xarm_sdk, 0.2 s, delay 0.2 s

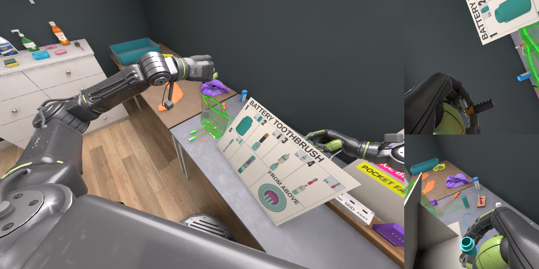R 485 -293 178, -15 76 -64, 98 20 1, 18, tips 15 29 125, 23 61 125, 7 62 125, -10 43 56, -22 42 51. L 585 143 361, 92 9 -37, -10 100 0, 3, tips 17 -33 107, 18 -58 108, 6 -44 68, -10 -41 60, -22 -40 55. Base. Camera 96 19 619, 59 17 -79, 27 -96 0
right.set_servo_cartesian([484.8, -293.2, 177.8, 179.4, -50.4, 101.9])
right.set_gripper_position(159)
right.move_thumb(15.5, 28.8, 124.5)
right.move_index(23.2, 61.3, 125.2)
right.move_middle(6.6, 62.2, 125.2)
right.move_ring(-10.0, 42.8, 55.9)
right.move_little(-21.9, 41.6, 50.7)
left.set_servo_cartesian([584.6, 142.8, 361.1, -179.4, 68.3, -173.9])
left.set_gripper_position(25)
left.move_thumb(17.4, -33.3, 106.6)
left.move_index(18.3, -58.0, 108.0)
left.move_middle(6.5, -44.2, 67.7)
left.move_ring(-9.6, -41.3, 60.1)
left.move_little(-21.7, -40.1, 54.5)
base.move(0.0, 0.0, 0.0)

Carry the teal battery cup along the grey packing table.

right.set_servo_cartesian([486.1, -290.1, 178.4, 179.5, -50.2, 101.9])
right.set_gripper_position(29)
right.move_thumb(17.2, 46.6, 119.5)
right.move_index(21.9, 52.7, 122.4)
right.move_middle(6.0, 52.5, 121.4)
right.move_ring(-10.3, 42.2, 56.2)
right.move_little(-21.2, 40.8, 51.4)
left.set_servo_cartesian([585.7, 146.7, 360.3, -179.0, 68.2, -173.5])
left.set_gripper_position(0)
left.move_thumb(17.5, -35.9, 105.0)
left.move_index(19.3, -54.4, 105.9)
left.move_middle(6.5, -44.3, 67.9)
left.move_ring(-9.7, -41.3, 60.1)
left.move_little(-21.5, -40.0, 54.6)
base.move(-16.0, -18.0, -2.8)
